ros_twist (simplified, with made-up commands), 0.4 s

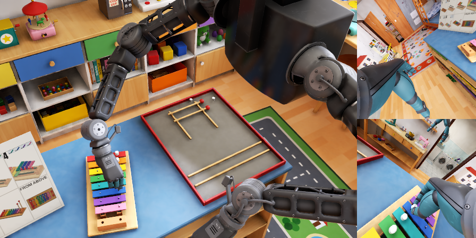R 512 -100 75, 1 3 -100, -1 100 3, 2, tips 15 34 124, 16 57 125, 6 45 63, -10 43 56. L 429 319 239, 0 0 -100, -100 0 0, 96, tips 15 12 123, 21 -106 124, 4 -106 125, -13 -107 122. Camera 716 664 1171, -36 -61 -71, -86 50 1

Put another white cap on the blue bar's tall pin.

right_twist: {linear: {x: 0.000, y: 0.001, z: -0.002}, angular: {x: 0.00, y: 0.00, z: 0.00}}
right_gripper: {position: 0.000}
right_thumb: {thumb_x: 0.000, thumb_y: 0.000, thumb_z: 0.000}
right_index: {index_x: 0.000, index_y: 0.000, index_z: 0.000}
right_middle: {middle_x: 0.000, middle_y: 0.000, middle_z: 0.000}
right_ring: {ring_x: 0.000, ring_y: 0.000, ring_z: 0.000}
left_twist: {linear: {x: 0.000, y: 0.000, z: 0.000}, angular: {x: 0.00, y: 0.00, z: 0.00}}
left_gripper: {position: 0.096}
left_thumb: {thumb_x: 0.000, thumb_y: 0.000, thumb_z: 0.000}
left_index: {index_x: 0.000, index_y: 0.000, index_z: 0.000}
left_middle: {middle_x: 0.000, middle_y: 0.000, middle_z: 0.000}
left_ring: {ring_x: 0.000, ring_y: 0.000, ring_z: 0.000}
